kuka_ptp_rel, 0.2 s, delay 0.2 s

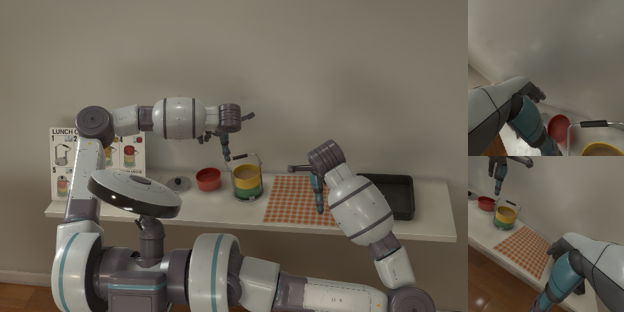R joints 23 76 57 134 88 -101 33, 471 -456 217, 0 0 -100, 100 0 0, 119, tips 21 -14 152, 30 130 154, 6 130 155. L joints 154 11 -104 94 78 -108 122, 767 -56 197, 11 12 -99, -66 -73 -17, 119, tips 21 14 152, 30 -127 154, 5 -130 154. Torso joints 284. Base. Camera -809 -496 1270, 80 19 -57, 15 -98 -12

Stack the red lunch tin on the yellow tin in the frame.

R: PTP_REL {A1 -0.01, A2 -0.15, A3 0.05, A4 0.06, A5 -0.04, A6 -0.07, A7 -0.06}
L: PTP_REL {A1 -1.73, A2 1.25, A3 -1.91, A4 1.96, A5 -2.37, A6 2.00, A7 1.61}
